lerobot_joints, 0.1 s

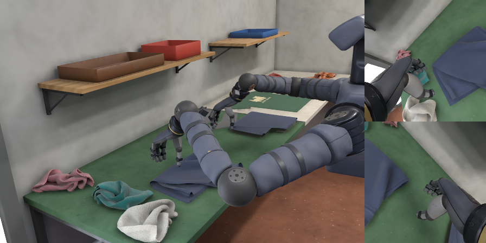R joints 80 39 -72 108 54 -86 60, 570 -123 141, 0 0 -100, 100 9 0, 62, tips 15 8 125, 21 85 125, 4 85 125, -13 86 122, -28 88 109. L joints 66 51 -51 100 62 -78 25, 602 256 141, 0 0 -100, -97 25 0, 62, tips 15 -8 124, 21 -85 126, 4 -86 125, -13 -86 121, -28 -88 109. Torso joints 604. Base. Camera 3 1172 647, 48 -82 -32, -87 -49 -5
{"right_j1.pos": 80.4, "right_j2.pos": 38.9, "right_j3.pos": -71.6, "right_j4.pos": 108.2, "right_j5.pos": 54.4, "right_j6.pos": -85.7, "right_j7.pos": 59.8, "right_grip.pos": 64, "right_thumb_x.pos": 14.8, "right_thumb_y.pos": 8.4, "right_thumb_z.pos": 124.6, "right_index_x.pos": 21.0, "right_index_y.pos": 85.4, "right_index_z.pos": 125.3, "right_middle_x.pos": 4.3, "right_middle_y.pos": 85.1, "right_middle_z.pos": 125.0, "right_ring_x.pos": -12.8, "right_ring_y.pos": 85.6, "right_ring_z.pos": 121.9, "right_little_x.pos": -28.0, "right_little_y.pos": 87.7, "right_little_z.pos": 109.1, "left_j1.pos": 65.8, "left_j2.pos": 51.3, "left_j3.pos": -50.5, "left_j4.pos": 100.0, "left_j5.pos": 62.0, "left_j6.pos": -78.3, "left_j7.pos": 25.0, "left_grip.pos": 65, "left_thumb_x.pos": 14.9, "left_thumb_y.pos": -8.4, "left_thumb_z.pos": 124.5, "left_index_x.pos": 21.1, "left_index_y.pos": -85.4, "left_index_z.pos": 125.6, "left_middle_x.pos": 4.1, "left_middle_y.pos": -85.6, "left_middle_z.pos": 125.2, "left_ring_x.pos": -12.8, "left_ring_y.pos": -85.6, "left_ring_z.pos": 121.5, "left_little_x.pos": -28.0, "left_little_y.pos": -88.2, "left_little_z.pos": 109.5, "t1.pos": 604.4, "forward.pos": 0.0, "left.pos": 0.0, "turn_left.pos": 0.0}

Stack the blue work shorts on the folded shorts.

{"right_j1.pos": 80.2, "right_j2.pos": 32.8, "right_j3.pos": -72.9, "right_j4.pos": 102.3, "right_j5.pos": 52.3, "right_j6.pos": -86.0, "right_j7.pos": 61.4, "right_grip.pos": 65, "right_thumb_x.pos": 14.9, "right_thumb_y.pos": 8.2, "right_thumb_z.pos": 124.6, "right_index_x.pos": 21.0, "right_index_y.pos": 85.6, "right_index_z.pos": 125.3, "right_middle_x.pos": 4.3, "right_middle_y.pos": 85.2, "right_middle_z.pos": 125.0, "right_ring_x.pos": -12.8, "right_ring_y.pos": 85.3, "right_ring_z.pos": 121.9, "right_little_x.pos": -27.8, "right_little_y.pos": 87.1, "right_little_z.pos": 109.0, "left_j1.pos": 66.7, "left_j2.pos": 47.0, "left_j3.pos": -51.9, "left_j4.pos": 95.3, "left_j5.pos": 60.4, "left_j6.pos": -77.9, "left_j7.pos": 23.9, "left_grip.pos": 65, "left_thumb_x.pos": 14.9, "left_thumb_y.pos": -7.6, "left_thumb_z.pos": 124.5, "left_index_x.pos": 21.1, "left_index_y.pos": -85.1, "left_index_z.pos": 125.6, "left_middle_x.pos": 4.1, "left_middle_y.pos": -85.8, "left_middle_z.pos": 125.2, "left_ring_x.pos": -12.7, "left_ring_y.pos": -85.1, "left_ring_z.pos": 121.5, "left_little_x.pos": -27.8, "left_little_y.pos": -88.2, "left_little_z.pos": 109.5, "t1.pos": 604.4, "forward.pos": -0.1, "left.pos": 0.0, "turn_left.pos": 0.0}
